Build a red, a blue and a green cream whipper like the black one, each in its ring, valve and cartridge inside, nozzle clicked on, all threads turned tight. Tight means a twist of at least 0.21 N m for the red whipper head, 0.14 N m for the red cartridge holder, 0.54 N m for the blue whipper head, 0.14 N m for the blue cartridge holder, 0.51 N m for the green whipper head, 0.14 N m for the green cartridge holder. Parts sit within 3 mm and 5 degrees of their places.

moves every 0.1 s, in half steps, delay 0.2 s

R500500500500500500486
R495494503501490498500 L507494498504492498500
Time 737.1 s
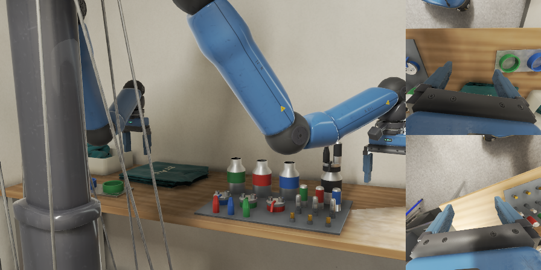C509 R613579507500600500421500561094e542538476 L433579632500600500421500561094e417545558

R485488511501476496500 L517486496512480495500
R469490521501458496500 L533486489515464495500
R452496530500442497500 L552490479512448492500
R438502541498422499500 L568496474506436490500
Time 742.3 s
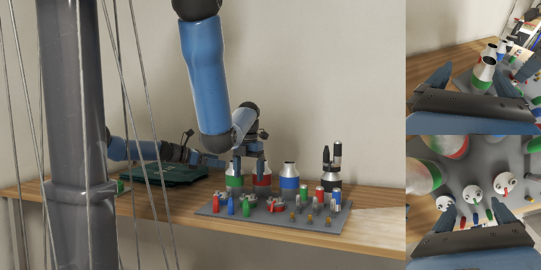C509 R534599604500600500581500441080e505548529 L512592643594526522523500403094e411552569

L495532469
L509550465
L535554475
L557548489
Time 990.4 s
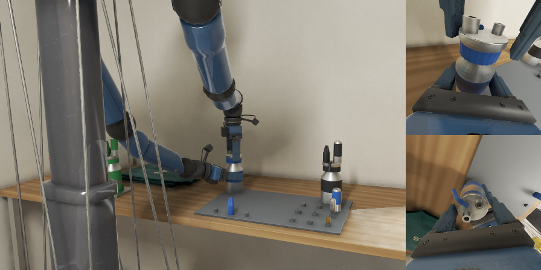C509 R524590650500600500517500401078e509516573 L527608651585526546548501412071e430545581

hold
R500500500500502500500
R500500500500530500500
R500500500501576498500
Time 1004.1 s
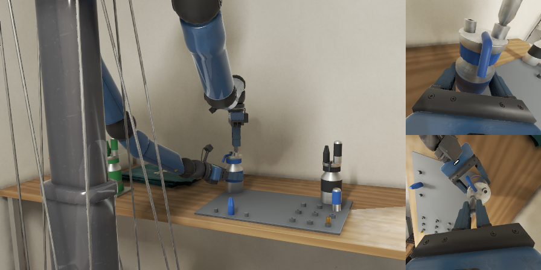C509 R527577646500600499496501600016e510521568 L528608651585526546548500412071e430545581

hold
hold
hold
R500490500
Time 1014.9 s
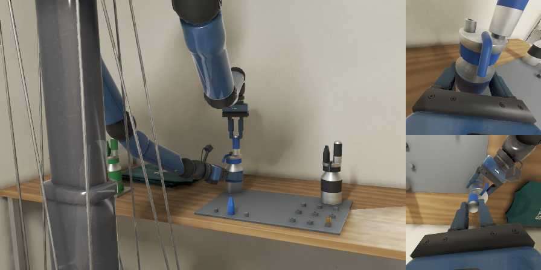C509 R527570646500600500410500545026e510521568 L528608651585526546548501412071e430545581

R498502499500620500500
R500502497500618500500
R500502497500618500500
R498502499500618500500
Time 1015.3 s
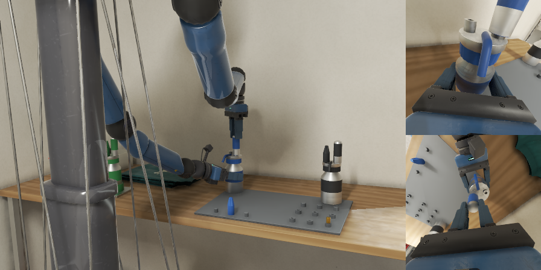C509 R527570646500600500479500598026e510521568 L527608651585526546548500412071e430545581

R498502499500620500500
R500502500500620500500
R500502500500618500500
R500502500500618500500
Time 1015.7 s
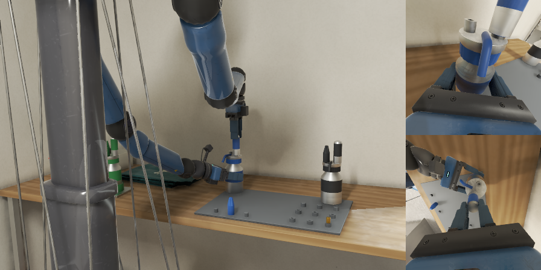C509 R527570646500600500563500577026e510521568 L527608651585526546548501412071e430545581

R500502500500612500500
R500500500500570500500
R500500500500526500500
hold
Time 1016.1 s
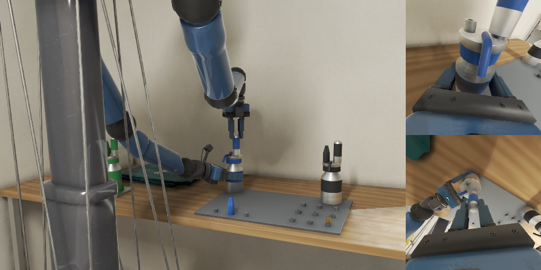C509 R527570646499600500600501504026e510521568 L528608651585526546548501412071e430545581

hold
R500502500500500500512
hold
hold
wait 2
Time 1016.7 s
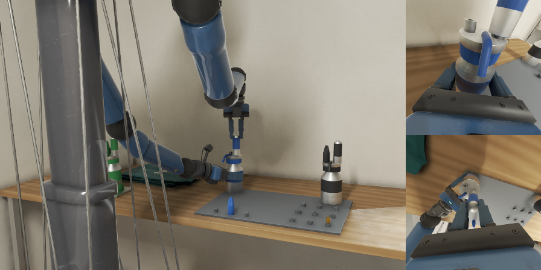C509 R527570646499600500600501501028e510521568 L528608651585526546548500412071e430545581

R500498500
R500498500500492500500
R500500500500452500500
R500502500500412500500
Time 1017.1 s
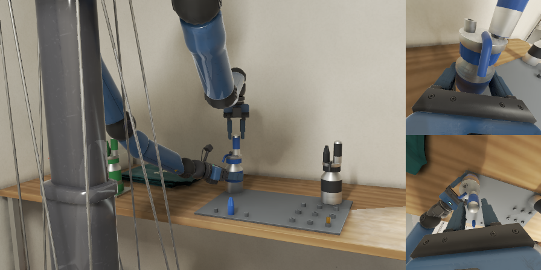C509 R527570646499600500600501502038e510521568 L528608651585526546548501412071e430545581

R498504499500394500500
R498504499500390500500
R500504500500390500500
R500504500500390500500
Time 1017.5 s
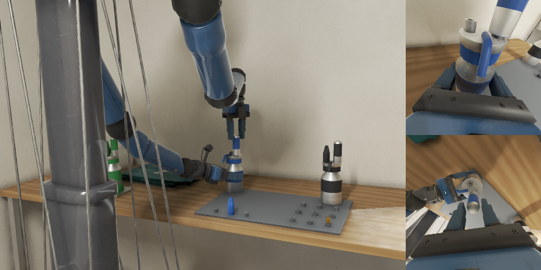C509 R527571646500600499578501562038e510521568 L528608651585526546548501412071e430545581

R500504500500390500500
R500504500500390500500
R500504500500390500500
R500504500500392500500
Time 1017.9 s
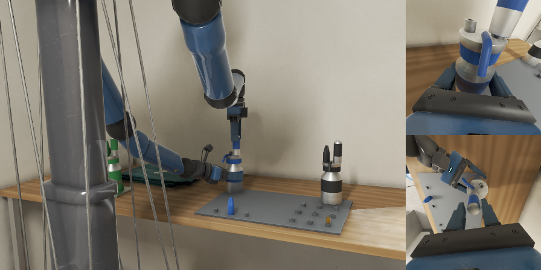C509 R527572646500600499496501600038e509521568 L528608651585526546548501412071e430545581

R501504498500392500500
R501504498499390502500
R500504500499390502500
R500502500500390500500
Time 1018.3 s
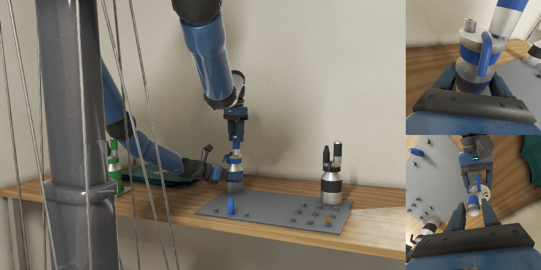C509 R527573646501600500431501572038e509521568 L528608651585526546548501412071e430545581

R500502500500390500500
R500504500500390500500
R500504500500390500500
R498504499500390500500
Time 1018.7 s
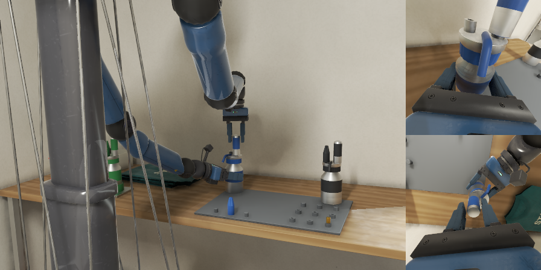C509 R527574646500600500400500497038e509521568 L528608651585526546548500412071e430545581

R498504499500390500500
R500504500500390500500
R500504500500390500500
R500504500500390500500
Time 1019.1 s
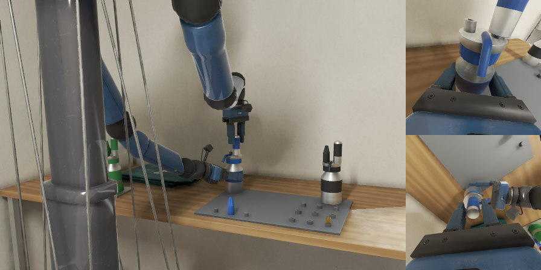C509 R527575646501600500435500424038e509522568 L528608651585526546548501412071e430545581

R500504500500390500500
R500504500500390500500
R498504499500390500500
R498504499500390500500
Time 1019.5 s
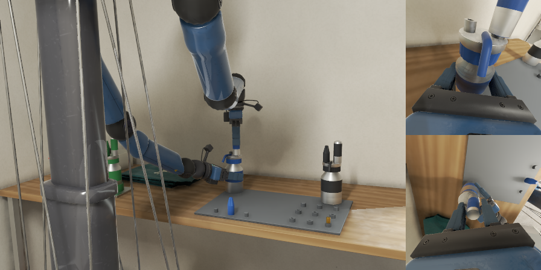C509 R527576646500600500513500401038e509522568 L528608651585526546548501412071e430545581

R500502500500392500500
R500502500500398500500
R500502500500436500500
hold
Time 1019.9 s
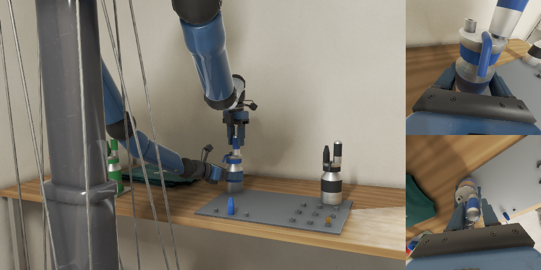C509 R527577646500600500581500442038e509522568 L528608651585526546548500412071e430545581

R500498500502496501500
hold
hold
R500500500498502499478
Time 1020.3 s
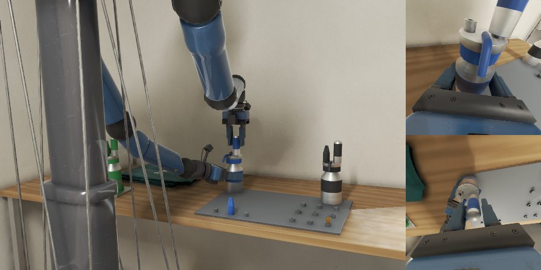C509 R527577646499600501591501459038e510522567 L528608651585526546548500412071e430545581

hold
R500500500500500500500
hold
hold
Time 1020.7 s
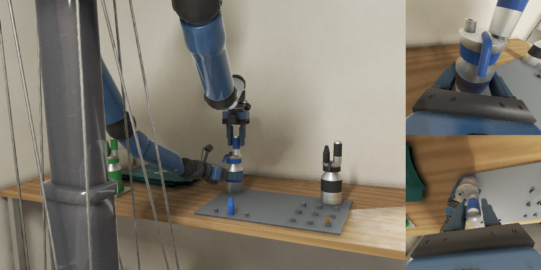C509 R527577646500600500591500458034e510522568 L528608651585526546548500412071e430545581

hold
R498498499500508500500
R498498499500550500500
R498498499498594499500
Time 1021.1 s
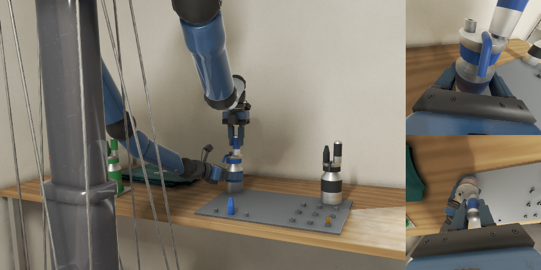C509 R527577646500600500590500456027e510522568 L528608651585526546548501412071e430545581

R500498497497614500500
R500498497500618500500
R500498497500618500500
R498498499499620502500
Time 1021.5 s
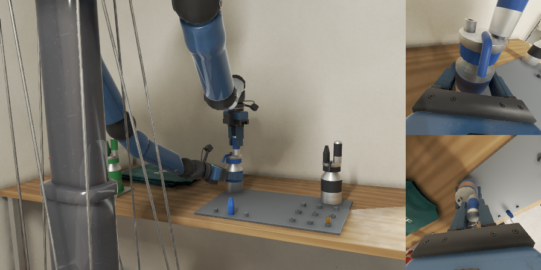C509 R527577646500600500532500405027e509522567 L528608651585526546548501412071e430545581

R500498500499620502500
R498498499500618500500
R498498499500618500500
R498498499500618500500
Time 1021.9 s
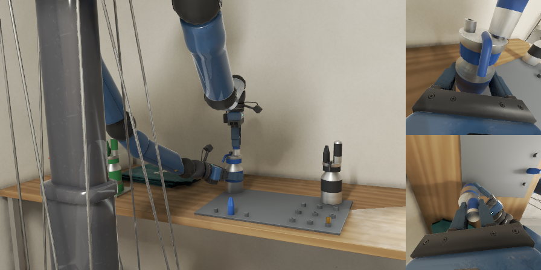C509 R527577646500600500456500410027e509522568 L528608651585526546548501412071e430545581

R501498498500618500500
R501498498500620500500
R501498498500618500500
R500498500500618500500
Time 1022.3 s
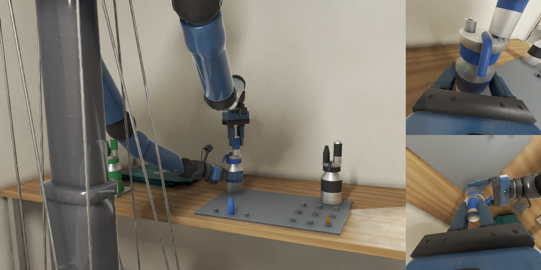C509 R527577646500600500402500479027e510522568 L527608651585526546548501412071e430545581

R500498500500620500500
R498498499500618500500
R498498499501618498500
R500498497500618500500
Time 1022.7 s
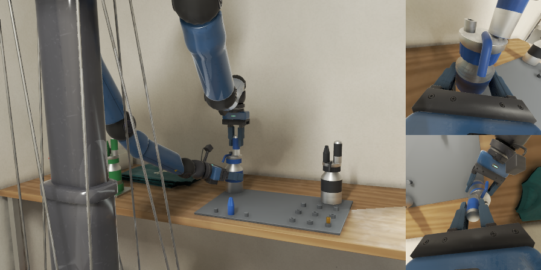C509 R527577646499600500430499572027e510522568 L527608651585526546548501412071e430545581

R501498498500620500500
R501498498498620499500
R498498499498618499500
R498498499498618499500
